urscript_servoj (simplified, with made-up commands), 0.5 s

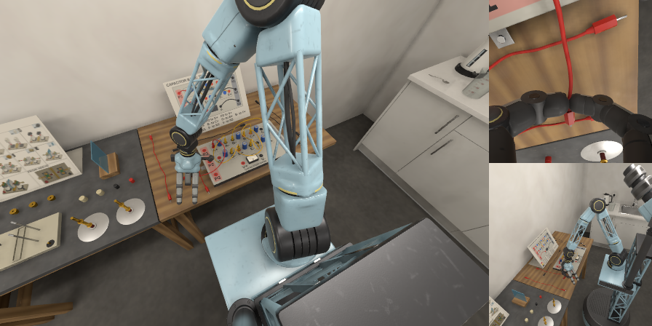R joints 15 28 42 134 -20 21 -120, 483 225 62, 0 21 -98, -94 32 7, 0, tips 0 -14 158, 30 126 155, 0 8 161, -30 126 155. Torso joints 510. Base. Camera 4 173 790, 51 -24 -83, -43 -90 0
servoj([0.2594, 0.4923, 0.7256, 2.3380, -0.3542, 0.3582, -2.0867])
rq_move(255)
set_thumb([0.000, -0.014, 0.158])
set_index([0.030, 0.126, 0.155])
set_middle([0.000, 0.008, 0.161])
set_ring([-0.030, 0.126, 0.155])
set_torso([0.510])
set_base([0.000, 0.000, 0.0000])

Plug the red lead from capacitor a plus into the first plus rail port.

servoj([0.1574, 0.4780, 0.6592, 2.2207, -0.3942, 0.6062, -2.0371])
rq_move(254)
set_thumb([0.000, -0.011, 0.156])
set_index([0.030, 0.126, 0.156])
set_middle([0.000, 0.002, 0.158])
set_ring([-0.030, 0.126, 0.156])
set_base([0.000, 0.000, -0.0003])
